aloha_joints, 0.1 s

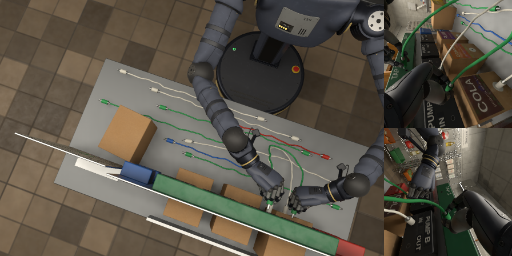R joints 69 7 -42 72 67 -43 -52, 714 92 359, 70 36 -61, -1 86 50, 5, tips 15 33 124, 16 61 125, 6 45 62, -10 43 56, -22 42 51. L joints 69 42 -55 77 90 -54 -82, 714 210 236, 70 0 -71, 0 100 0, 4, tips 14 -34 124, 17 -61 126, 7 -46 62, -10 -43 56, -22 -42 51. Torso joints 607. Base. Camera 735 -137 1345, -15 -7 -99, -34 94 -2
[1.209, 0.739, -0.961, 1.346, 1.572, -0.938, -1.433, 0.05, 0.014, -0.034, 0.124, 0.017, -0.061, 0.126, 0.007, -0.046, 0.062, -0.010, -0.043, 0.056, -0.022, -0.042, 0.051, 1.209, 0.127, -0.741, 1.256, 1.171, -0.755, -0.916, 0.05, 0.015, 0.033, 0.124, 0.016, 0.061, 0.125, 0.006, 0.045, 0.062, -0.010, 0.043, 0.056, -0.022, 0.042, 0.051, 0.607, 0.000, 0.000, 0.000]

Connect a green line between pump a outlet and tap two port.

[1.209, 0.739, -0.961, 1.346, 1.572, -0.938, -1.432, 0.00, 0.016, -0.048, 0.120, 0.018, -0.046, 0.121, 0.007, -0.046, 0.062, -0.010, -0.043, 0.055, -0.022, -0.042, 0.051, 1.209, 0.127, -0.741, 1.256, 1.170, -0.755, -0.915, 0.00, 0.016, 0.046, 0.120, 0.018, 0.049, 0.121, 0.006, 0.045, 0.063, -0.010, 0.043, 0.056, -0.022, 0.042, 0.051, 0.607, 0.000, 0.000, 0.000]
